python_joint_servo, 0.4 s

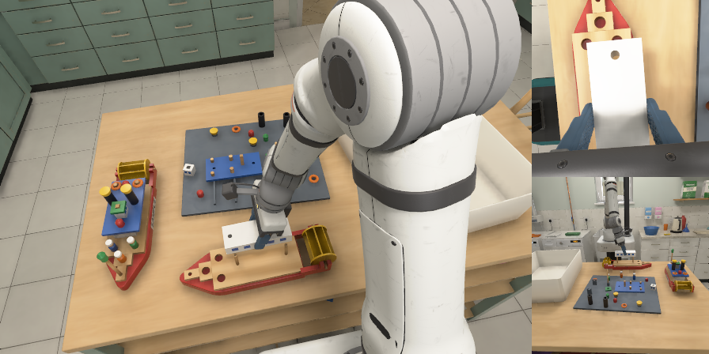R joints -12 19 136 39 27 -115, 410 139 130, 0 29 -96, 100 1 0, 56. Torso joints 568. Base. Camera 49 156 796, 60 -8 -79, -18 -98 -5
arm.servo_j([-0.207, 0.336, 2.371, 0.687, 0.468, -2.001])
arm.gripper.move(0.056)
torso.move(0.568)
base.move(0.000, 0.000, 0.000)

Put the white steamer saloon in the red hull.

arm.servo_j([-0.212, 0.330, 2.446, 0.780, 0.420, -2.101])
arm.gripper.move(0.042)
